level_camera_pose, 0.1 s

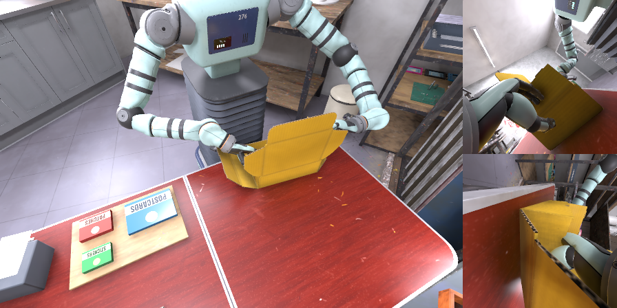R 50 606 456, 32 65 -69, 92 -6 38, 0, tips 12 35 104, 17 45 105, 3 45 105. L 296 556 550, -72 64 -27, 60 77 22, 40, tips 13 -13 104, 18 -65 105, 3 -66 105. Base. Camera 636, -3 75 66, 100 5 0
R512652364532565431592494538000t500500500i500500500m500500500 L574639388428564473560577522040t500500500i500500500m500500500 B500500500

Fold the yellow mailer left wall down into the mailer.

R512653363532565431593494537000t508525487i499479489m500492497 L568639386428564475561577521040i500501500
